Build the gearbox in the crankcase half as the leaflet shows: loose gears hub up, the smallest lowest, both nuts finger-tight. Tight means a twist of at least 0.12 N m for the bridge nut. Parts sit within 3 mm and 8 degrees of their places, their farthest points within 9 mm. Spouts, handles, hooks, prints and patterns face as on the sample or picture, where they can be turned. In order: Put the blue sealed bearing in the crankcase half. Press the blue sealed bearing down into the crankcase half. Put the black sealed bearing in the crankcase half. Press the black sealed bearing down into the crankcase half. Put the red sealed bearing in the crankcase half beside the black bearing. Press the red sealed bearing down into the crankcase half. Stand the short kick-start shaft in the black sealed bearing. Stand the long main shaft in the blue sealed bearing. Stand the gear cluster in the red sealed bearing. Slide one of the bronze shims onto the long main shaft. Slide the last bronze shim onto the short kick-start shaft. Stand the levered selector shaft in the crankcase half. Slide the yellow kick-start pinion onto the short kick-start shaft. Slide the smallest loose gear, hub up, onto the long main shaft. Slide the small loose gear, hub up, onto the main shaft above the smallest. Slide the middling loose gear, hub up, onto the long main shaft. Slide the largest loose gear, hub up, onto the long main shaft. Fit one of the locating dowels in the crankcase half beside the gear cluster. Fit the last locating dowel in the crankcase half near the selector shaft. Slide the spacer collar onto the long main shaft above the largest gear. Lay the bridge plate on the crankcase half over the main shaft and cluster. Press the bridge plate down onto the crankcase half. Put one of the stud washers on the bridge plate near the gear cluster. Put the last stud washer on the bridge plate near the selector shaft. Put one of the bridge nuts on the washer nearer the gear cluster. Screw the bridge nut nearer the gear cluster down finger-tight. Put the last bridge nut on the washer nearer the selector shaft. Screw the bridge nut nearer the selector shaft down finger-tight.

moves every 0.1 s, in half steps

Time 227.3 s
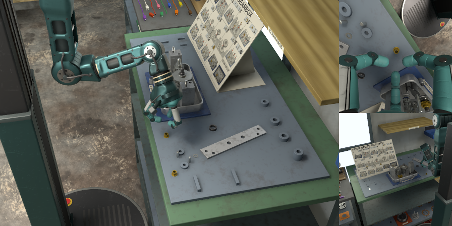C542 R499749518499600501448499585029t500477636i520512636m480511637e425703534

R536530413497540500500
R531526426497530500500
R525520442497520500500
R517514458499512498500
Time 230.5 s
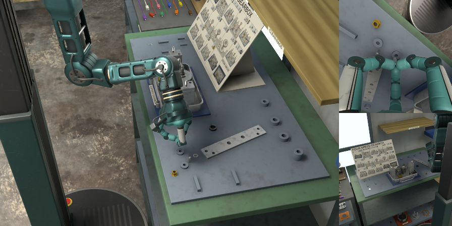C542 R506747502505600498468504595002t500490636i509505636m493504636e434703533

R480428564498484494500
R475442578499482496500
R474456588499480496500
R475472595502480496500
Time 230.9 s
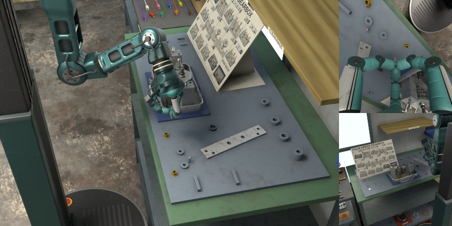C542 R501733518510599497456507589002t500490636i509505636m493504636e427703534

R473484599503480498500
R471492600504478499500
R473496599504478499500
R474498600504478499500
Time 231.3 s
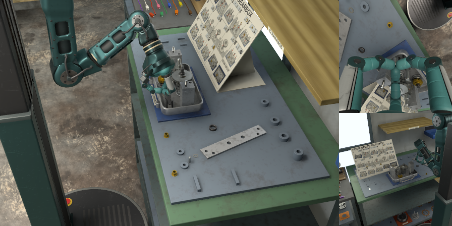C542 R495731540512599500442507581002t500490636i509505636m493504636e423703531

R478502602504478502500
R485502605505476504500
R491502603504478505500
R496502604501478504500
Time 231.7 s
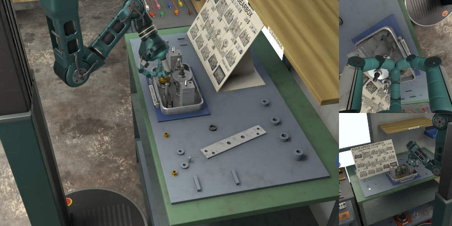C542 R491730559511599504431505572002t500490636i509505636m493504636e429703533

R507500606501480504500
R518500603501480504500
R535500596499482506500
R553500587497484507500
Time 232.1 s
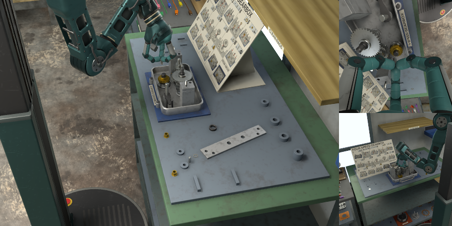C542 R493731582507600504420503560002t500490636i509505636m493504636e440702546

R562500576497486507500
R560500563496488505500
R550502548496492505500t500518482
R535506534498496504500
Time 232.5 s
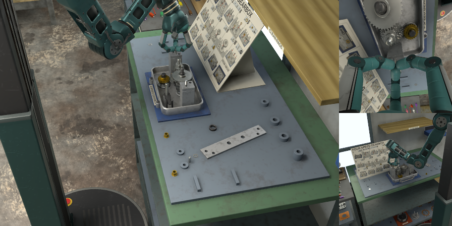C542 R506731598501600501415501552002t500490636i509505636m493504636e452696560

R518508519498498501500
R507504507500498500500
hold
hold
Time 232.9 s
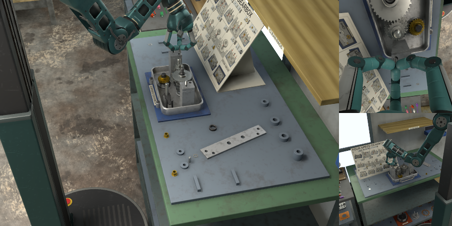C542 R510732601499600500414500551002t500490636i509505636m493504636e454695563

R498502501502500499500
R497504502503500500500
R498506501503500500500
R500508500
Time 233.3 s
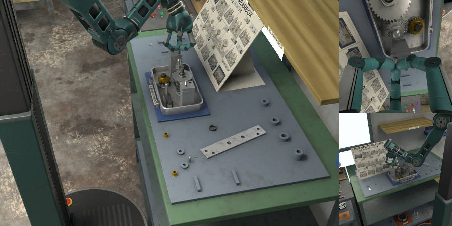C542 R509733602500600501414499551002t500490636i509505636m493504636e454695562

R500508500
R500508500
hold
R500506500
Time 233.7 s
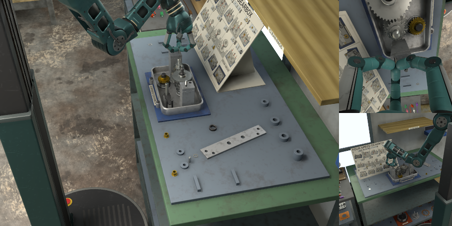C542 R509734602500600502414499550002t500490636i509505636m493504636e453695562

hold
hold
R502500499
R500494500
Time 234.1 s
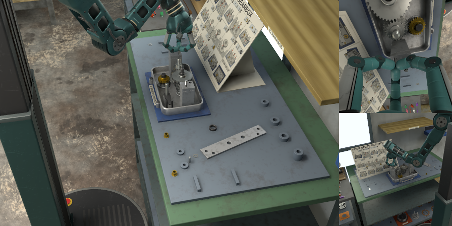C542 R509734602500600502414499550002t500490636i509505636m493504636e453695562

R500488500
R500484500
Ri478486477m522487477
hold
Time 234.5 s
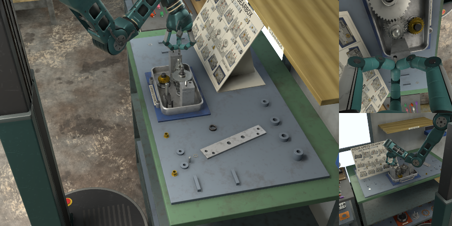C542 R509732602500600502414499550002t500490636i509505636m493504636e454695562

R500500500
hold
hold
R500504500
R500508500
